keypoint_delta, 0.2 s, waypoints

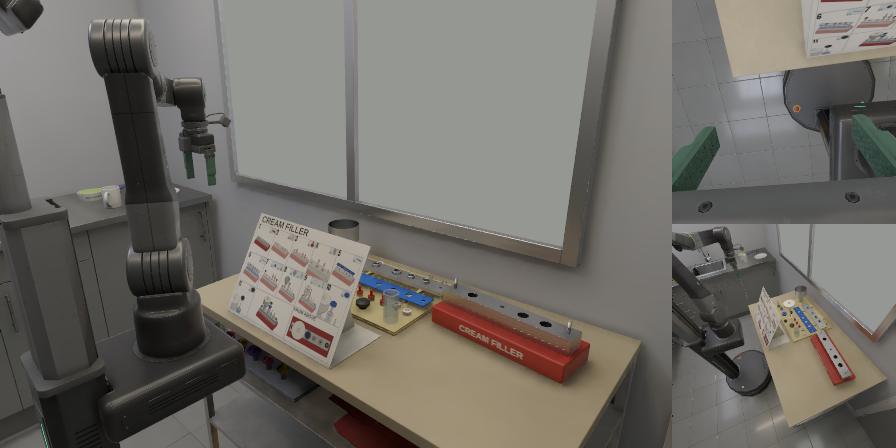R -377 273 1247, -1 100 0, 69 0 -73, 110. Base. Camera 665, -1 32 95, 100 2 0

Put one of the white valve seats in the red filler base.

R555508514500500499502500501 B500500500
